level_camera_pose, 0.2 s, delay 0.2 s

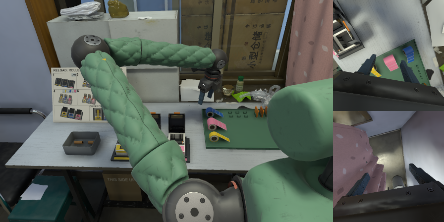R 844 450 922, 0 100 0, 100 0 -6, 110. L 163 552 922, -15 98 13, 67 0 74, 68. Base. Camera 726, -2 56 83, 100 4 0
R711612480500600500600500494110 L541638480485598513567500574068 B500500500

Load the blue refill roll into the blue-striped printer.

L556643499473596510533500595065
